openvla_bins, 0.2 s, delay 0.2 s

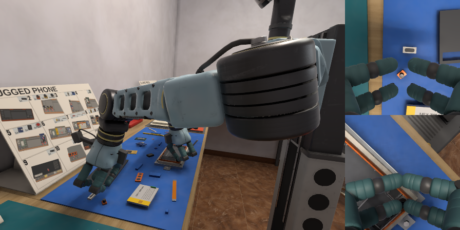R 38 166 703, 16 93 33, 52 21 -83, 0, tips 19 -6 107, 19 6 107, -19 9 108, -19 -8 108. L -188 182 472, -31 92 25, 18 -20 96, 10, tips 19 13 109, 19 -13 109, -19 -13 109, -19 13 109. Base. Camera 326, 6 -98 -21

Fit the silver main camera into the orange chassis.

129 125 128 128 128 128 27 128 126 129 128 131 129 128 132 129 128 125 129 128 128 128 128 128 128 23 128 128 128 128 128 128 128 128 128 128 128 128 128 128 128
